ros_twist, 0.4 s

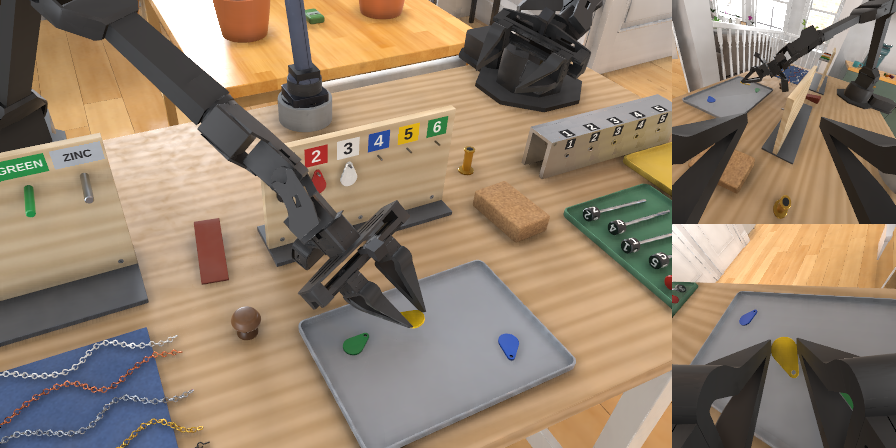R 539 -91 58, 63 44 -63, 40 -89 -23, 23. L 301 181 185, 30 -91 -28, -92 -35 16, 66. Camera 906 -350 558, -70 32 -64, 41 91 1

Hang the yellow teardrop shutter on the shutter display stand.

right_twist: {linear: {x: -0.046, y: 0.063, z: 0.006}, angular: {x: 0.70, y: 0.12, z: 0.15}}
right_gripper: {position: 0.020}
left_twist: {linear: {x: 0.000, y: 0.000, z: 0.000}, angular: {x: 0.00, y: 0.00, z: 0.00}}
left_gripper: {position: 0.066}
